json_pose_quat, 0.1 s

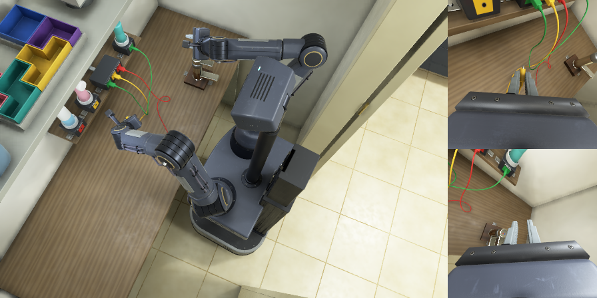R 427 -287 399, 75 -29 -60, 32 -63 70, 20. L 523 64 214, 45 -49 -74, -51 -83 23, 11. Base. Camera -83 429 1526, 15 -32 -94, -88 -48 3
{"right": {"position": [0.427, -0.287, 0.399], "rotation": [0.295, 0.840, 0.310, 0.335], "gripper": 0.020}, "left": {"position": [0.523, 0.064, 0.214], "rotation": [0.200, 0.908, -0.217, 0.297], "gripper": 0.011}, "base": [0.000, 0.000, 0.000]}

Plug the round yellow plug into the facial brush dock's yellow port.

{"left": {"position": [0.539, 0.066, 0.222], "rotation": [0.182, 0.924, -0.133, 0.309], "gripper": 0.000}}
